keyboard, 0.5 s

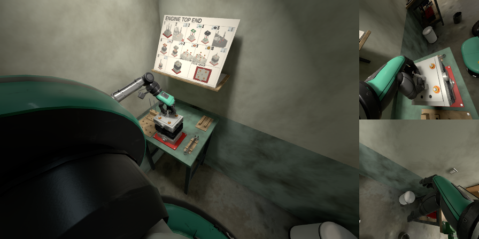R 579 146 -105, 0 100 0, 68 0 73, 96, tips 15 -12 123, 21 106 124, 4 106 125, -13 107 122, -28 104 102. L -66 473 518, 1 100 0, -96 1 27, 1, tips 18 -35 106, 19 -56 107, 7 -45 63, -10 -42 56, -22 -42 51. Base. Head 43 45. Camera 679, 0 71 71, 100 0 0

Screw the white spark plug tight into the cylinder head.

L> d1 r1 e28 x1
